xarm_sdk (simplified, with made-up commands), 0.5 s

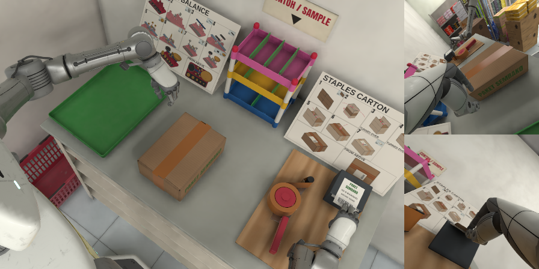R 769 -454 916, 86 8 -50, 49 5 87, 0, tips 17 43 133, 18 55 135, 7 47 70, -11 45 62. L 646 244 998, 0 1 -100, -4 100 1, 17, tips 15 -28 134, 17 -74 135, 7 -47 80, -11 -43 71. Base. Camera 123 -284 2024, 42 28 -86, 64 -76 6
right.set_servo_cartesian([768.8, -454.4, 915.8, 119.8, 0.2, 95.5])
right.set_gripper_position(0)
right.move_thumb(17.4, 43.3, 133.4)
right.move_index(17.9, 55.3, 135.3)
right.move_middle(7.2, 47.4, 70.2)
right.move_ring(-10.7, 44.9, 61.8)
left.set_servo_cartesian([646.4, 243.6, 998.3, 179.7, 0.1, -177.5])
left.set_gripper_position(136)
left.move_thumb(14.8, -27.9, 134.0)
left.move_index(16.5, -74.0, 135.3)
left.move_middle(7.1, -47.4, 80.4)
left.move_ring(-10.8, -43.0, 71.3)
base.move(0.0, 0.0, 0.0)

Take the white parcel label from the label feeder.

right.set_servo_cartesian([791.6, -452.1, 962.6, 120.1, 0.2, 95.5])
right.move_thumb(18.6, 59.5, 127.1)
right.move_index(21.8, 35.9, 127.1)
right.move_middle(7.2, 47.9, 68.1)
right.move_ring(-10.7, 46.5, 60.2)
left.set_servo_cartesian([646.5, 243.3, 998.4, 179.7, 0.1, -177.5])
left.set_gripper_position(131)
left.move_thumb(14.5, -27.3, 134.1)
left.move_index(15.6, -73.9, 135.7)
left.move_middle(7.1, -47.5, 80.5)
left.move_ring(-10.8, -42.9, 71.3)
